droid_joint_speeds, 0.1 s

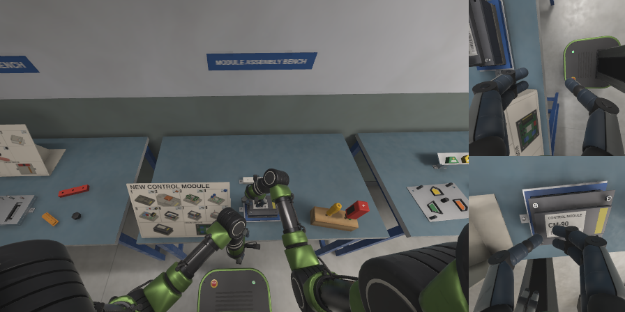R joints -9 -2 96 38 -89 100, 441 -101 103, -2 -3 -100, 0 -100 3, 14, tips 0 -15 143, 12 17 145, -12 16 145. L joints -46 -12 108 26 -110 36, 261 -43 108, 18 -26 -95, -96 17 -23, 58, tips 0 38 145, 12 -37 147, -12 -37 146. Torso joints 823. Base. Camera 103 -2 968, 58 -1 -82, -2 -100 0

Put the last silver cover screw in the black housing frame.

[0.12, 0.62, -0.81, -0.21, -0.05, -0.13, 0.88, 0.000, 0.000, 0.000, 0.000, 0.000, 0.000, 0.000, 0.000, 0.000, -0.01, 0.00, 0.01, 0.00, 0.00, 0.00, 0.54, 0.000, 0.000, 0.000, 0.000, 0.000, 0.000, 0.000, 0.000, 0.000, 0.000, 0.000, 0.000, 0.00]
